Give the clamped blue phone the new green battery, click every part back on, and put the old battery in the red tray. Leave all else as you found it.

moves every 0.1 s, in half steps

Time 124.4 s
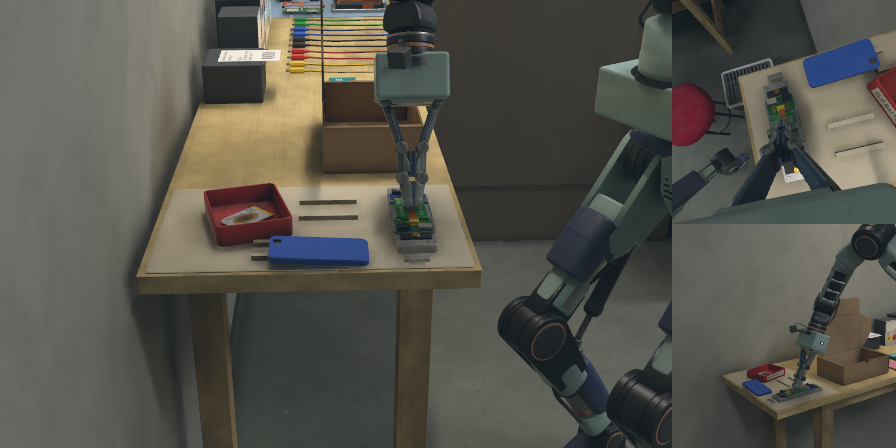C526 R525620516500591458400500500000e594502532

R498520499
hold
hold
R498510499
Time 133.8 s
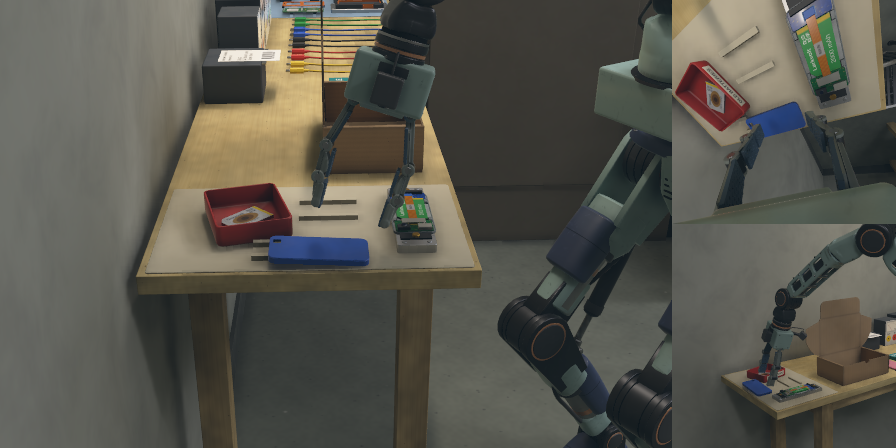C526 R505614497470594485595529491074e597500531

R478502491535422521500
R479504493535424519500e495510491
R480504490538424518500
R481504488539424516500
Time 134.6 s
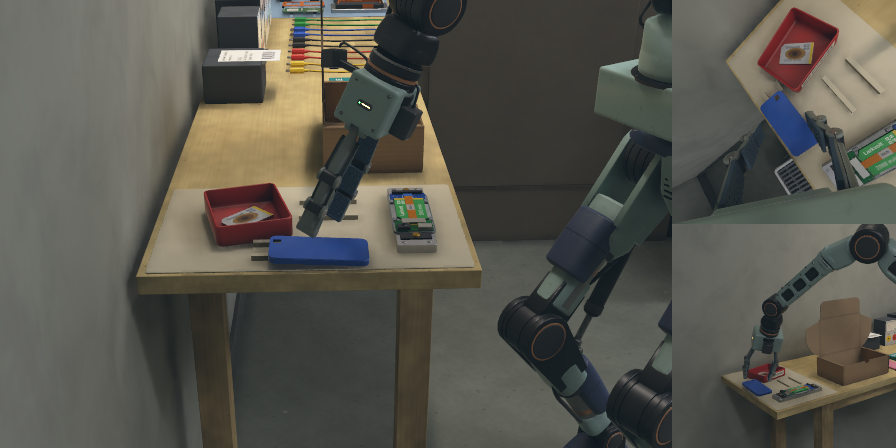C526 R497616493458591497531517594074e593505528

R491510496532446507500e501510487
R496508498524462506500e505508489
R501504498514480504500
R500502500504494502500
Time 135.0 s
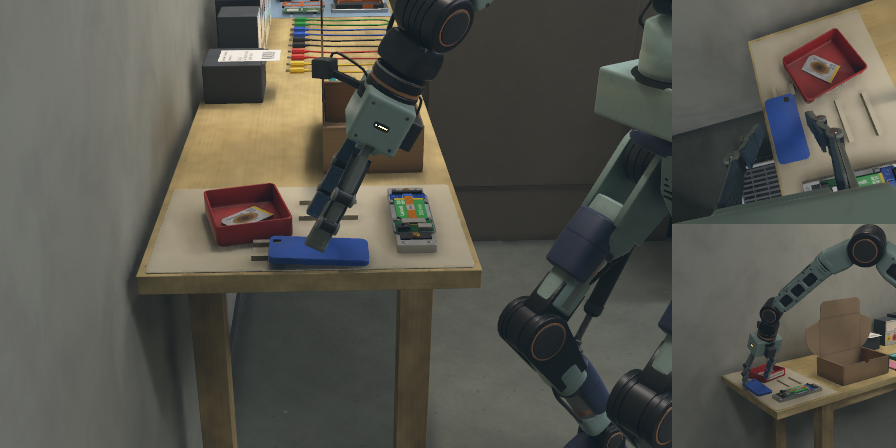C526 R496618493455589500500500600074e593507526

hold
hold
hold
R500512500499500502500
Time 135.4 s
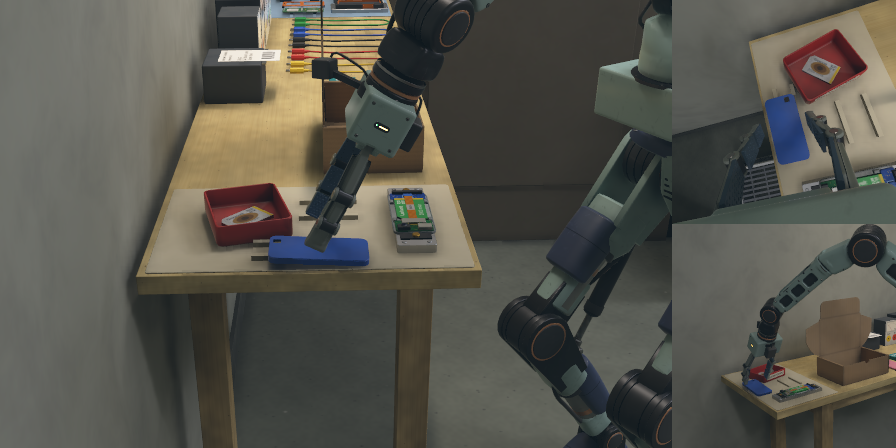C526 R496618493454589500500500600074e593507526

R497522501498500504500
R498524499
R498520499
R500514500
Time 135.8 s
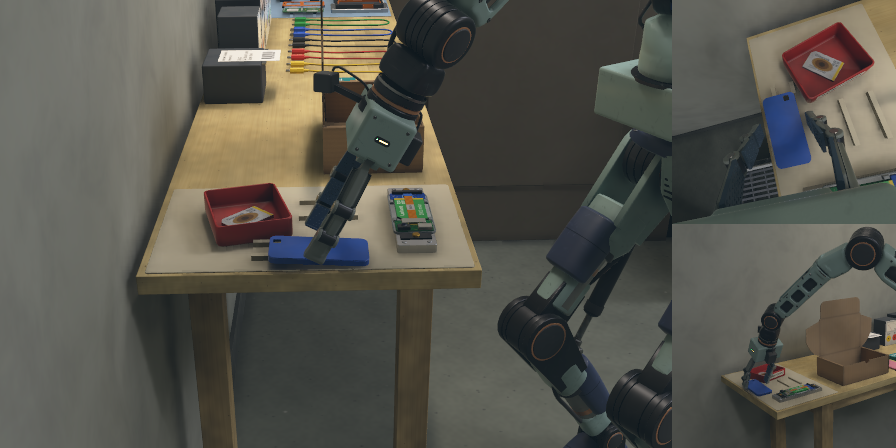C526 R495622493453588499500500600074e593509525

R500510500
hold
hold
R500500500500500500477
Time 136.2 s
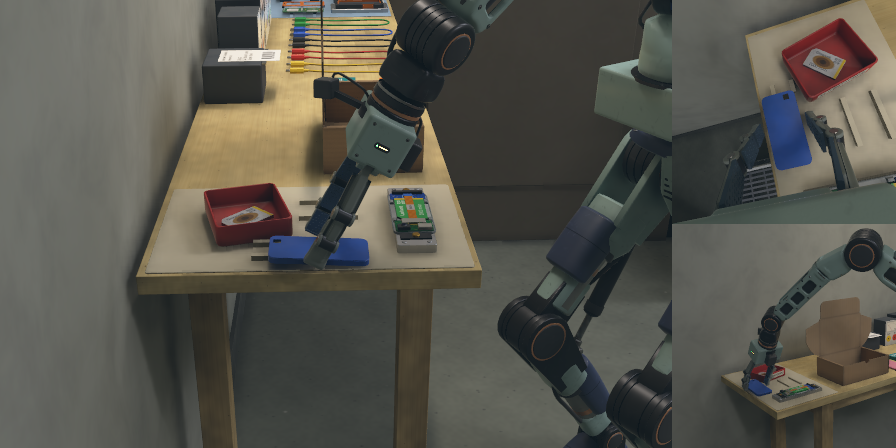C526 R495624493453588499500501600074e592510524

hold
hold
hold
hold
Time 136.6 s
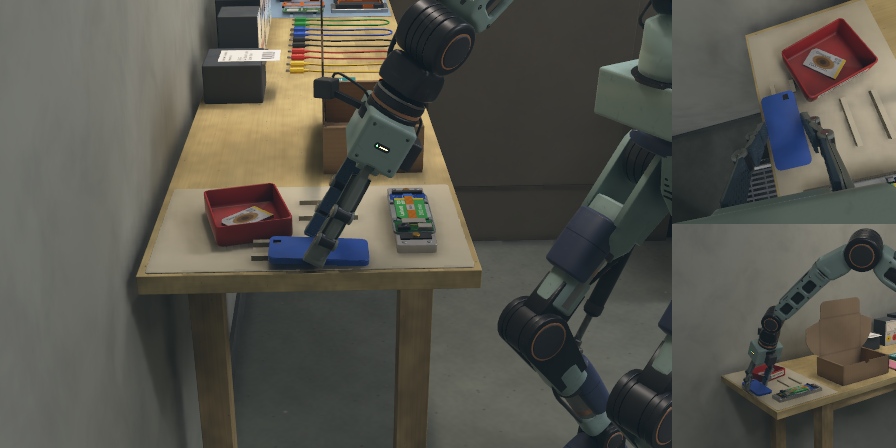C526 R495624493453588499500501600058e592510524

hold
hold
R500500500500500500490
hold
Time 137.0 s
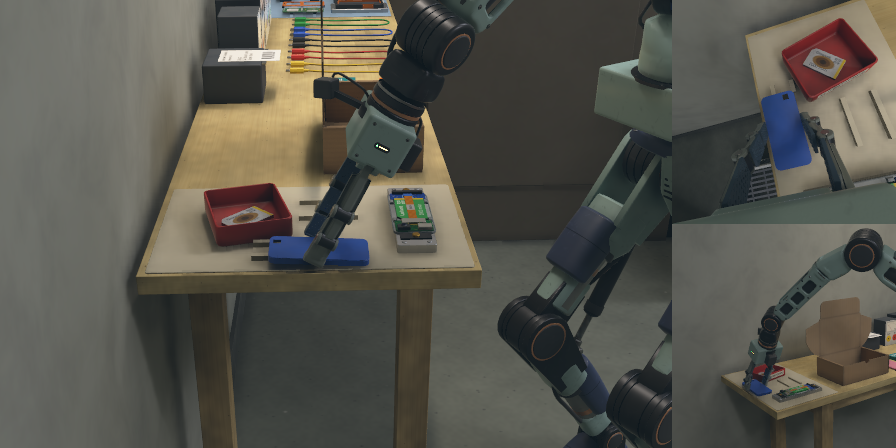C526 R495624493453588499500501600058e592510524

hold
hold
hold
R500478500
R500456500496506500500
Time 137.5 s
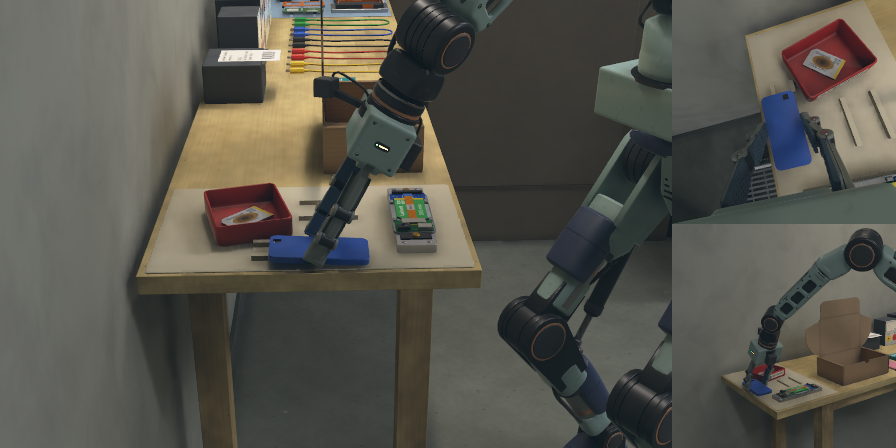C526 R495622493453588499500500600058e593509525

R505444504480530496500
R508448508464558492500
R511454511455572488500e515474517
R515464511453576487500
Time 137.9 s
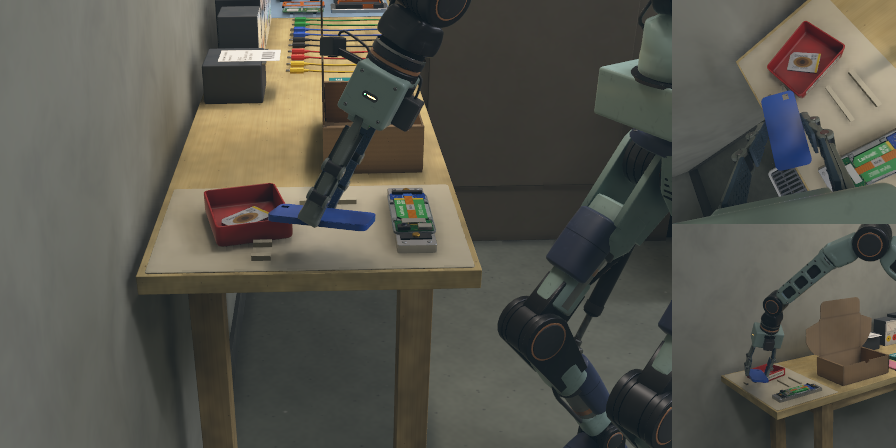C526 R497611494456590496536522591058e596502529

R519472512456576486500
R520478515459576483500
R519480517458576482500
R519484517460576481500
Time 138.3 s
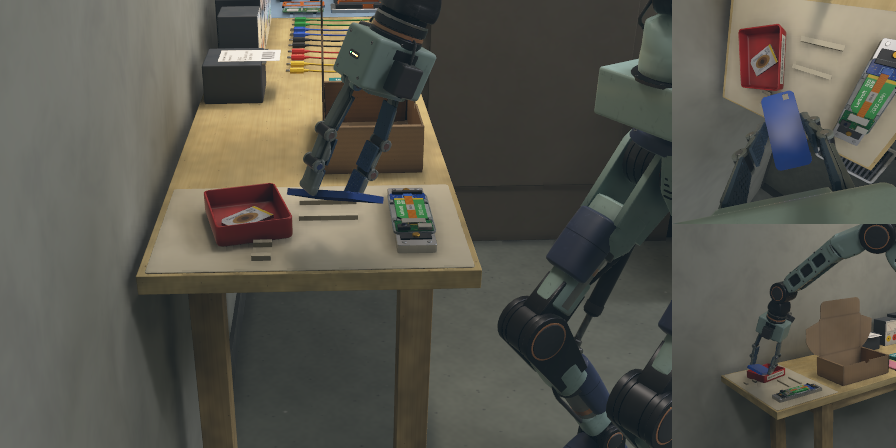C526 R501606497463592489580538546058e599498533

R521486517461578479500
R522490516464578478500e513488505
R523492518464580476500e514490504
R523494518467578475500e510492506
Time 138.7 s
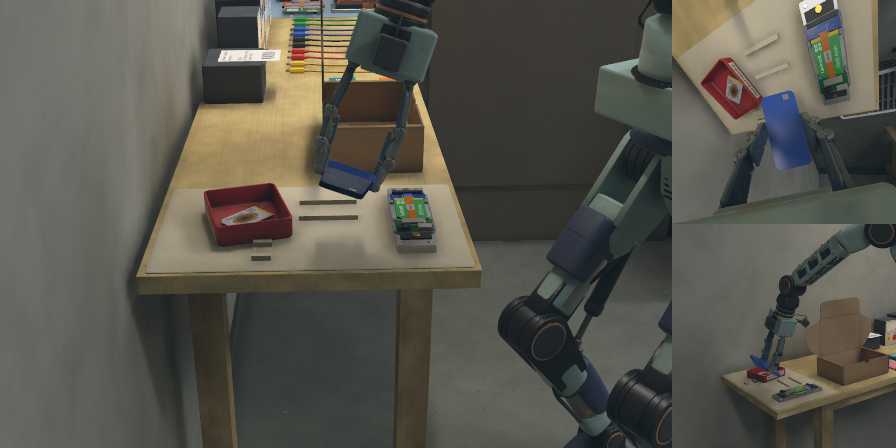C526 R506603501469594483594527481058e601495535

R522496520468578474500e508492506
R523496518468578474500
R524500516470578472500
R523502518471578471500
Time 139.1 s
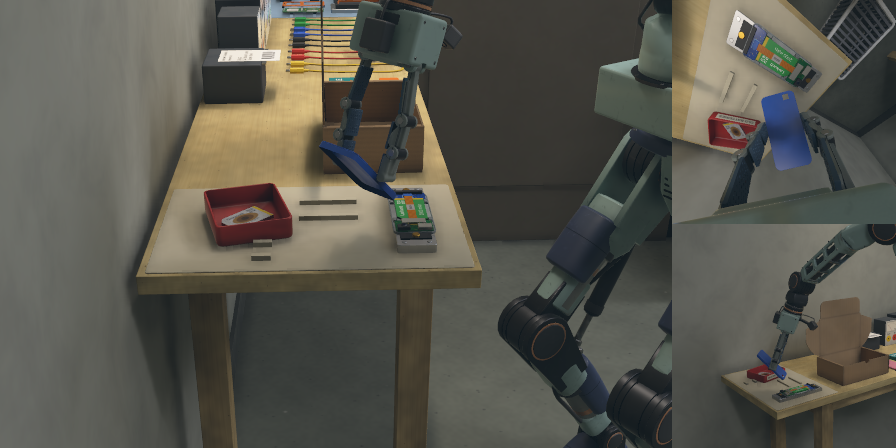C526 R510602505476594476569500427058e603493537

R523502518473580467500
R523504518475580466500e503500499
R523506518477578467500e502504494
R524508516478578465500e499502497
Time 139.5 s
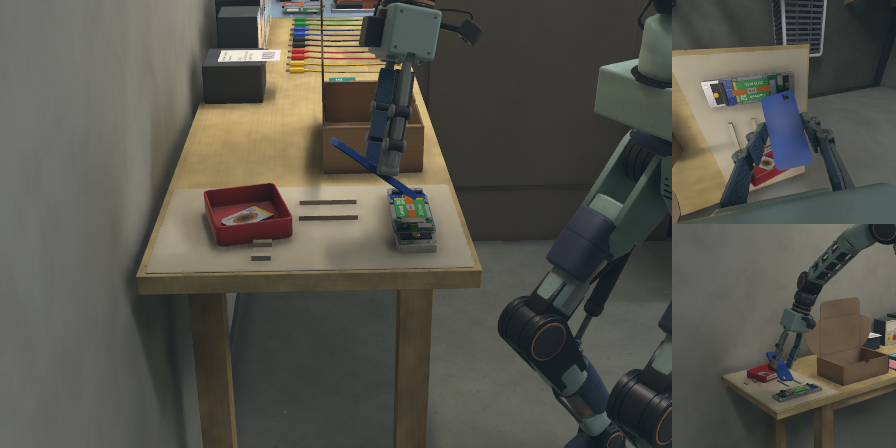C526 R515603508482594471520475405058e603493537

R521510517479578463500e494504498
R520512519479578461500e493506497
R521516517482578460500
R520518515484578461500
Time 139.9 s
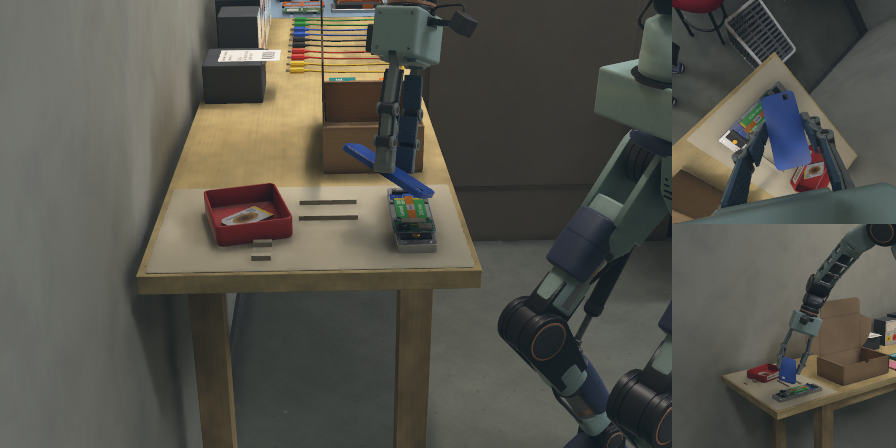C526 R520605513490593464449464422058e602494536

R520522515485578459500
R518524514485576457500
R514530512488574456500e476522486
R513536510490570457500e475526483
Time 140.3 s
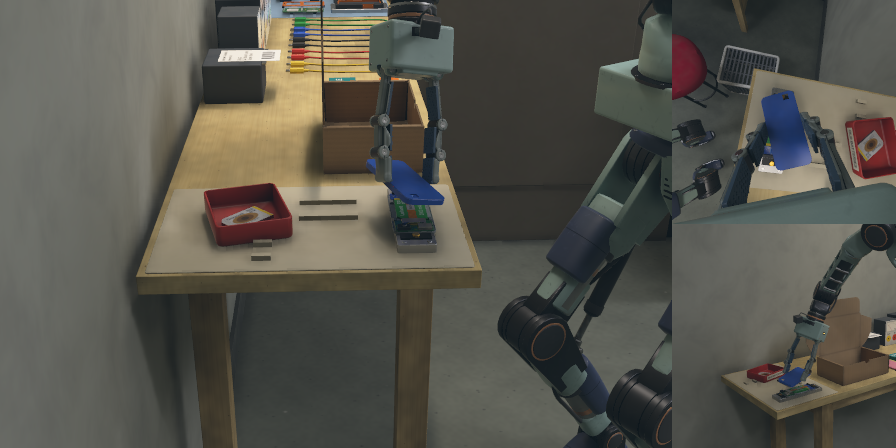C526 R524611516497591458407482468058e598497535

R508534506492558466500e475524487
R505530504495542476500e480520492
R502518501497522486500
hold
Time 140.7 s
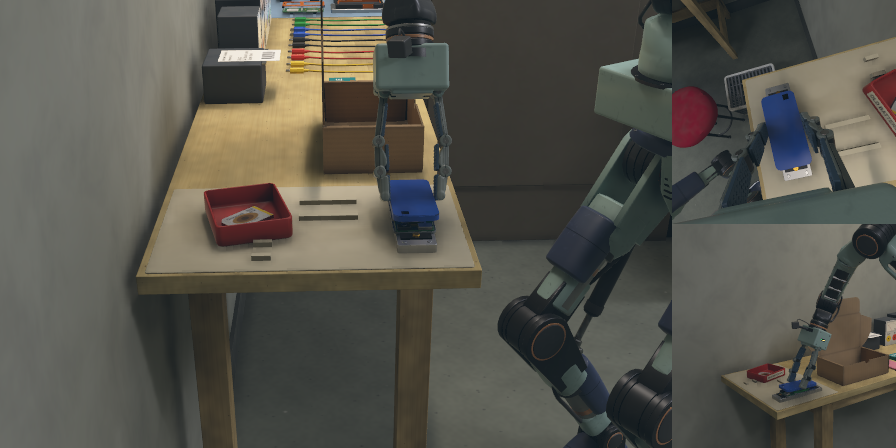C526 R525617517500589454400500500058e593501533

hold
hold
R500510500
R501520498
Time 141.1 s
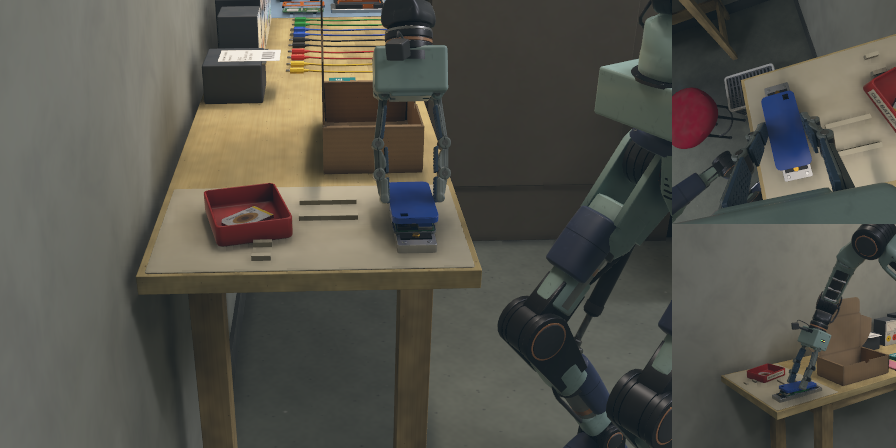C526 R525619517500589454400500500058e593502532

R501524498
R501520498
R500522500
R500526500
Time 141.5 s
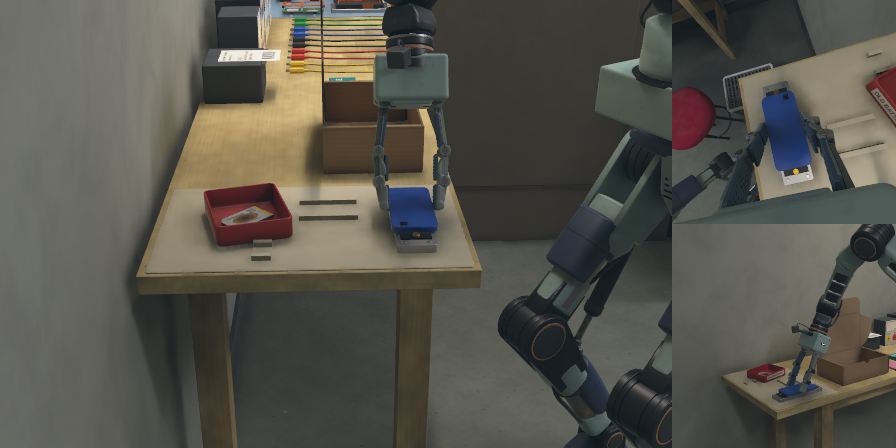C526 R525620516499589454400499500058e592503532

hold
hold
R502514501503500499500
R502504501
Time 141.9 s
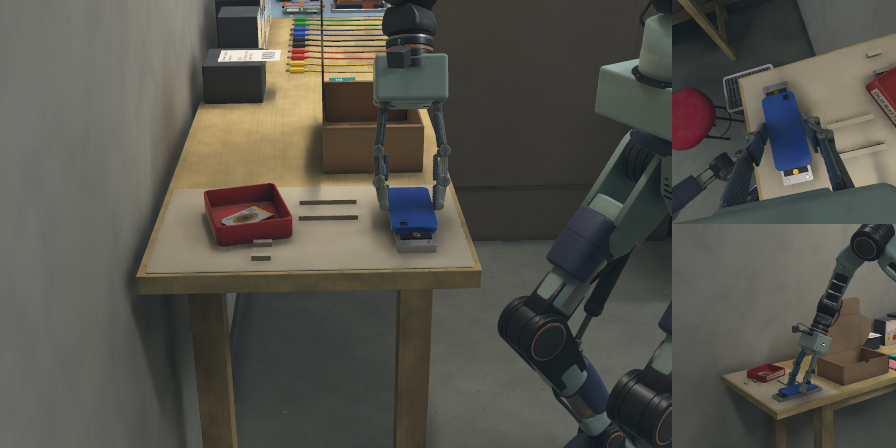C526 R525620516499589454400499500058e592503532

R502500501
hold
hold
R500510500
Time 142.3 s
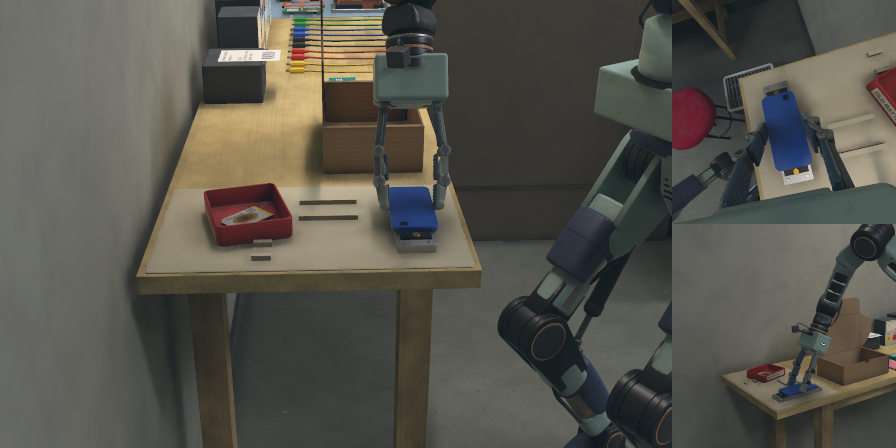C526 R525620516500589454400500500058e592503532

R500518500
R500526500
R500534500
hold
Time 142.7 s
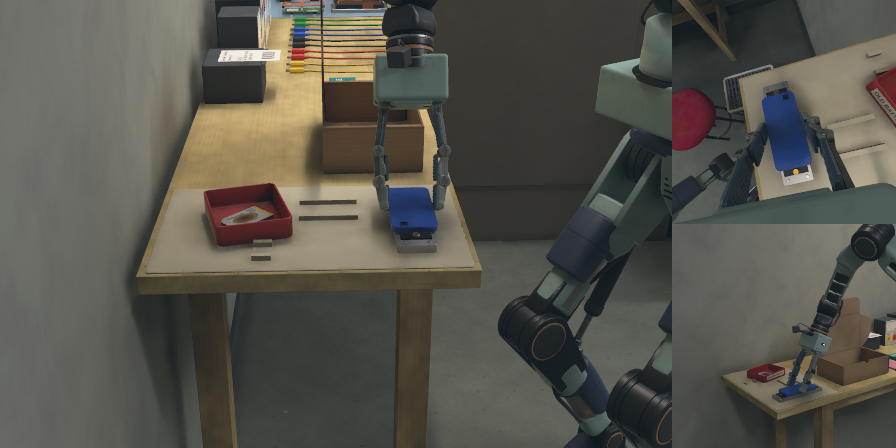C526 R525620516499588453400499500058e591503532

hold
R500526500
R502518501e501510487
R502510501
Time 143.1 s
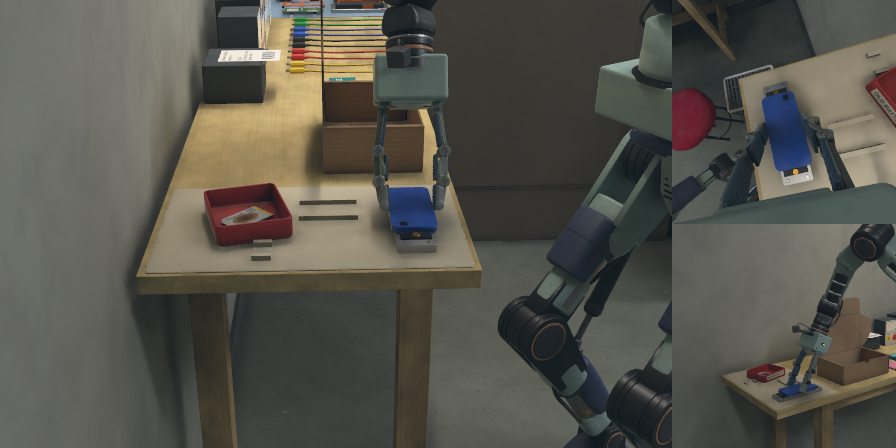C526 R525620516499588453400499500058e591503532

R502502501
R502500501
hold
R500502500
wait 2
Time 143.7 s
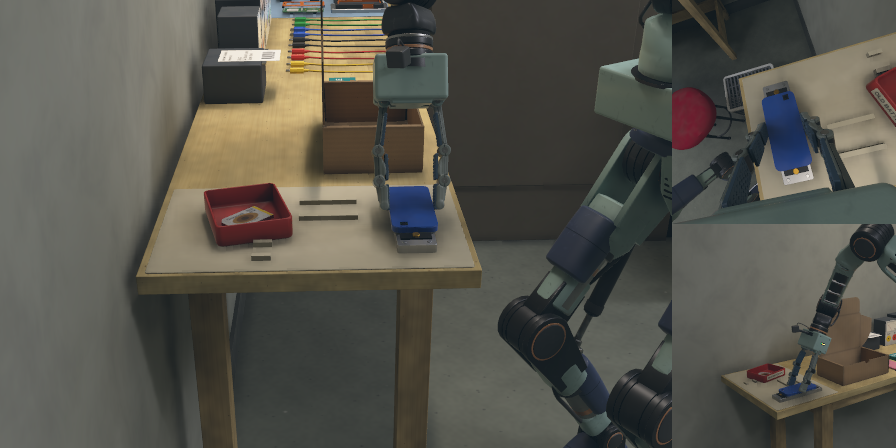C526 R525620516500589454400500500058e592503532

R500508500
R500514500
R500520500
R500528500
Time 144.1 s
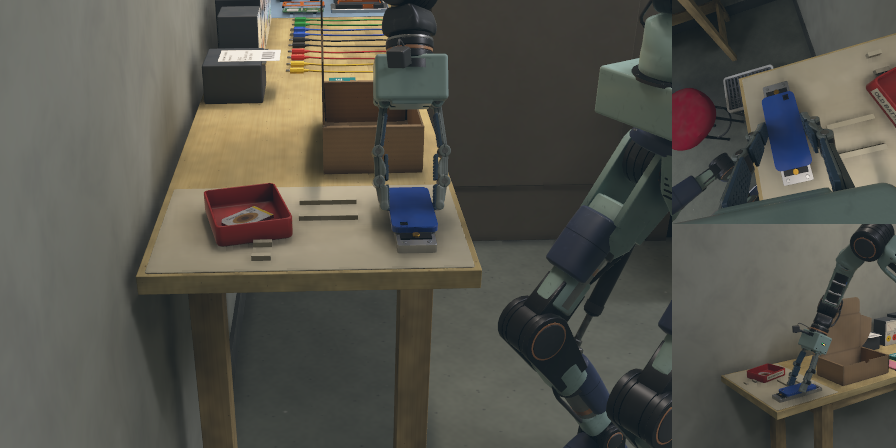C526 R525620517499588453400499500058e591503532

R500534500
R500540500
hold
hold
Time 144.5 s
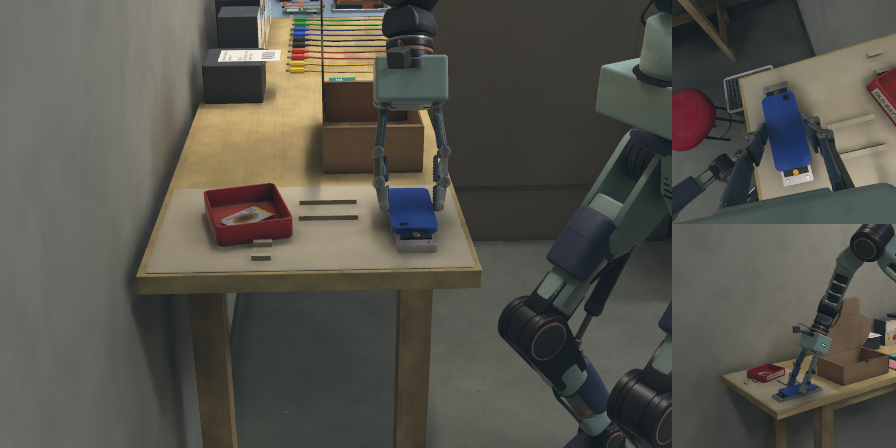C526 R525621516499588453400499500058e591503532

R500528500
R500518500
R500508500
R500500500
